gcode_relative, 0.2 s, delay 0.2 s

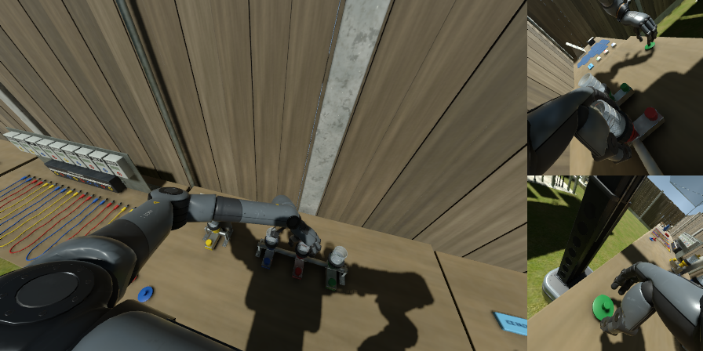R 162 -325 52, 1 0 -100, -20 98 0, 55, tips 17 11 124, 27 82 125, 6 82 125, -16 83 121. L 475 -33 116, -1 2 -100, 12 99 1, 66, tips 17 -5 123, 27 -87 125, 6 -88 125, -16 -88 121. Base. Camera 129 23 812, 70 21 -68, 29 -96 0

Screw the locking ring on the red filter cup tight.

T1 G91 G1 X0.0 Y0.0 Z0.0 A0.0 B0.0 C0.0 S54.7
T2 G91 G1 X-0.5 Y-0.7 Z-0.4 A0.1 B0.1 C18.7 S66.5
